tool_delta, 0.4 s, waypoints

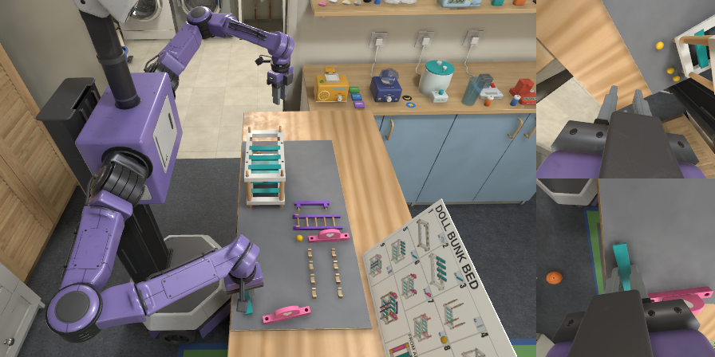R -72 898 414, 0 100 0, 97 0 24, 19. L 37 736 1122, 0 100 -1, -66 0 -75, 30. Base. Camera 926, -1 72 69, 100 1 0

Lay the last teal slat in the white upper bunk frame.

R508504347494499544481 L500500500 B500500500
